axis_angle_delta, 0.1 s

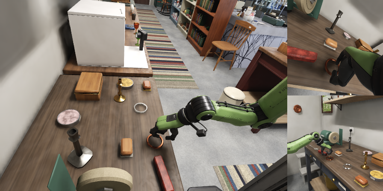R 431 -234 897, 0 -1 -100, 97 -25 0, 11, tips 17 28 106, 18 66 108, 6 43 74, -10 41 66. Camera 603 131 1442, -14 -75 -64, -99 10 10

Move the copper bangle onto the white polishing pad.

position: -0.3 -0.2 -0.1; rotation: 0.42 -0.03 -0.91 1.2; gripper: 1.2; thumb: 0.0 0.0 0.0; index: 0.0 0.0 0.0; middle: 0.0 0.0 0.0; ring: 0.0 0.0 0.0
